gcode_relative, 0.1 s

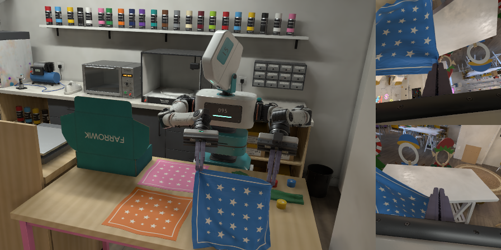R 791 28 291, 91 20 -37, 21 -98 1, 2. L 810 265 290, 82 -6 -57, 9 100 1, 2. Base. Camera 1704 224 747, -92 -24 -32, -27 96 4

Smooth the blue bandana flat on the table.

T1 G91 G1 X-12.4 Y-0.5 Z-9.6 A-0.3 B1.0 C0.0 S0.0
T2 G91 G1 X-11.1 Y0.1 Z-9.3 A0.5 B1.0 C-0.3 S4.9
